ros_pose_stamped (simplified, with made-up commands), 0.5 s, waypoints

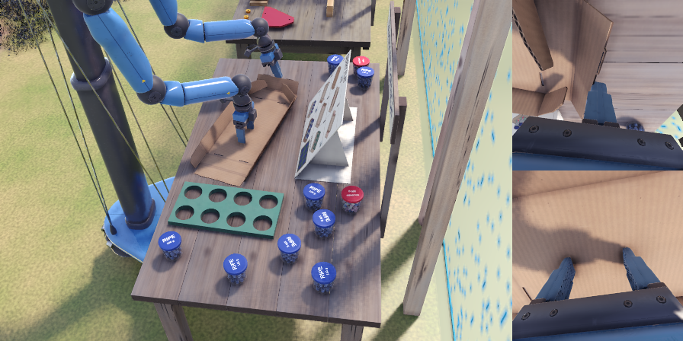R 426 -29 15, 0 0 -100, 29 96 0, 74. L 533 286 60, 30 -7 -95, 26 97 1, 0. Base. Camera 683 -1499 1304, -11 70 -71, 99 9 -7
right_pose: {position: {x: 0.4260, y: -0.0289, z: 0.0148}, orientation: {x: 0.146, y: 0.989, z: -0.001, w: 0.002}}
right_gripper: {position: 0.0745}
left_pose: {position: {x: 0.5327, y: 0.2858, z: 0.0595}, orientation: {x: 0.131, y: 0.979, z: -0.014, w: 0.157}}
left_gripper: {position: 0.0000}
base: {forward: 0.0000, left: 0.0000, turn_left: 0.000}

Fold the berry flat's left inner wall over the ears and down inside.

right_pose: {position: {x: 0.4226, y: -0.0293, z: 0.0025}, orientation: {x: 0.139, y: 0.990, z: -0.002, w: 0.000}}
right_gripper: {position: 0.0756}
left_pose: {position: {x: 0.5176, y: 0.2381, z: 0.0978}, orientation: {x: 0.159, y: 0.975, z: -0.026, w: 0.152}}
left_gripper: {position: 0.0150}
base: {forward: -0.0003, left: 0.0001, turn_left: 0.001}
